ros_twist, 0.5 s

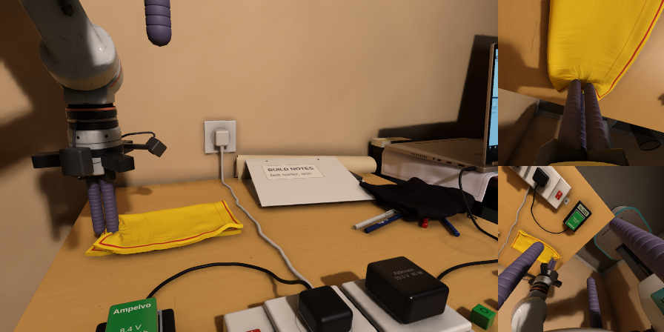R 505 99 281, 0 0 -100, 0 -100 0, 116. L 473 362 26, 1 0 -100, 56 -83 0, 9. Camera 556 -94 242, 30 92 -27, 95 -31 2

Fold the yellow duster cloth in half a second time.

right_twist: {linear: {x: 0.000, y: 0.000, z: 0.000}, angular: {x: 0.00, y: 0.00, z: 0.00}}
right_gripper: {position: 0.116}
left_twist: {linear: {x: 0.124, y: 0.012, z: 0.078}, angular: {x: -0.03, y: 0.55, z: 0.00}}
left_gripper: {position: 0.005}
